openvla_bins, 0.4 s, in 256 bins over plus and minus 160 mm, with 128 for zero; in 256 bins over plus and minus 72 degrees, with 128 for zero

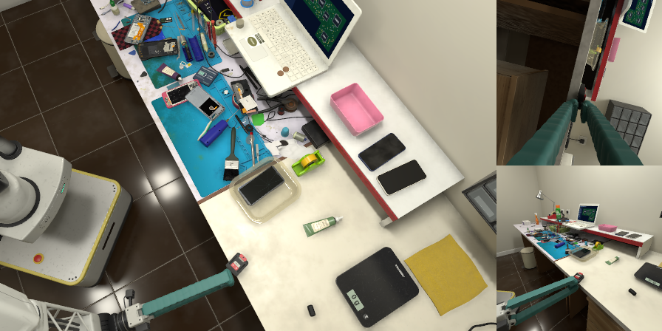R -73 360 1112, 93 -35 14, -4 -47 -88, 6. Camera 1179, 1 -36 -93

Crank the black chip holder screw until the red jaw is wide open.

127 126 125 75 155 117 0
